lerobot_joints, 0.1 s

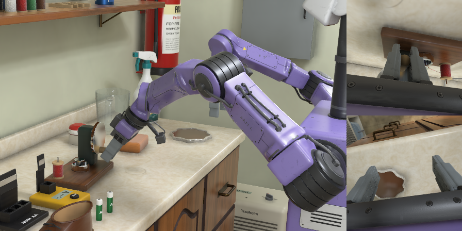R joints 109 70 95 101 44 145 156, 462 -362 132, 0 0 -100, 0 100 0, 94. L joints 132 -10 35 71 -42 -54 82, 660 1 54, 56 8 -83, -13 99 0, 18. Torso joints 633. Camera -72 1346 561, 36 -90 -25, -92 -38 4
{"right_j1.pos": 109.4, "right_j2.pos": 70.3, "right_j3.pos": 95.1, "right_j4.pos": 101.3, "right_j5.pos": 43.8, "right_j6.pos": 145.1, "right_j7.pos": 155.6, "right_grip.pos": 100, "left_j1.pos": 132.1, "left_j2.pos": -9.6, "left_j3.pos": 34.9, "left_j4.pos": 70.6, "left_j5.pos": -42.0, "left_j6.pos": -54.4, "left_j7.pos": 82.5, "left_grip.pos": 19, "t1.pos": 633.5}

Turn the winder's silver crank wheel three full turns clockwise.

{"right_j1.pos": 109.4, "right_j2.pos": 70.2, "right_j3.pos": 95.0, "right_j4.pos": 101.2, "right_j5.pos": 43.7, "right_j6.pos": 145.1, "right_j7.pos": 155.6, "right_grip.pos": 100, "left_j1.pos": 131.9, "left_j2.pos": -9.2, "left_j3.pos": 35.0, "left_j4.pos": 70.6, "left_j5.pos": -41.8, "left_j6.pos": -54.6, "left_j7.pos": 82.2, "left_grip.pos": 18, "t1.pos": 633.4}
